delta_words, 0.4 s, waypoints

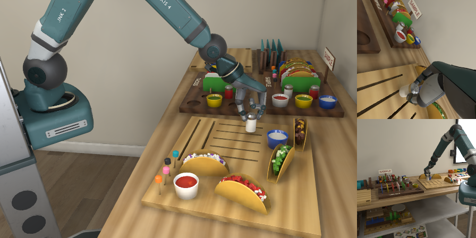R 192 414 782, 2 99 -17, 99 0 16, 14, tips 15 26 124, 16 66 125, 7 44 68. Base. Camera 495, -3 46 89, 100 6 0

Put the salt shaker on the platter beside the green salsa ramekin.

R up 22 tipaway 0 close 14t501508498i501493498m500501496 B500500500
